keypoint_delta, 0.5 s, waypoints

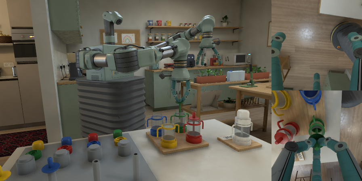R 206 195 850, -1 100 0, 38 0 92, 6, tips 0 -11 146, 10 6 146, -10 5 146. L 445 37 1144, 0 100 0, -60 0 -80, 142, tips 0 82 147, 71 -41 147, -71 -41 147. Base. Camera 373, -1 17 99, 100 4 0

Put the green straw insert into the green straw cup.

R499542500503501506498501494t500512493i484491489m516492489 L500500500500500500500500500 B500500500
